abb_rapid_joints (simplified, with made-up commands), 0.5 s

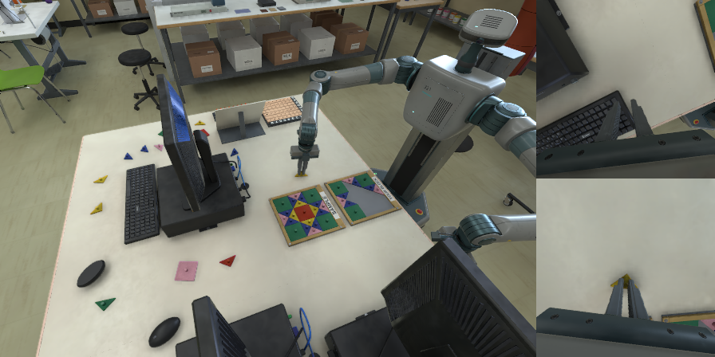R joints 84 27 -95 77 -94 81 -14, 706 -168 21, 1 0 -100, -91 42 -1, 11. L joints 88 64 -91 93 89 -87 0, 601 481 90, 1 0 -100, -49 -87 0, 26. Torso joints 590. Base. Camera 1279 476 959, -33 -56 -76, -87 50 0
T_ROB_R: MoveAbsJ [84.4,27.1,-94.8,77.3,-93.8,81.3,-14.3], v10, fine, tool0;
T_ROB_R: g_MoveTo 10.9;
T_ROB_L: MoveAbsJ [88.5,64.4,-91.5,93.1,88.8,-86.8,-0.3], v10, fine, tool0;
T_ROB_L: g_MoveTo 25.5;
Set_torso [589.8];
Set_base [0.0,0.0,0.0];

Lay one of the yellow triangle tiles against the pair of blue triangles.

T_ROB_R: MoveAbsJ [87.9,26.4,-93.5,80.7,-91.6,84.9,-23.5], v100, fine, tool0;
T_ROB_R: g_MoveTo 6.9;
